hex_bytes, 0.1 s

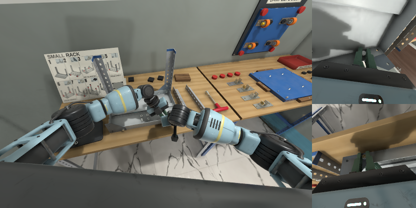R 72 552 348, -8 90 42, -98 1 -21, 12. L 63 554 378, 56 80 -21, 83 -54 17, 12. Base. Head 5 49. Camera 576, 0 75 66, 100 0 0

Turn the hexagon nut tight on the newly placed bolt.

7FF7F67FD63B7F68CEFFC800800800800800800FA5800800800800800
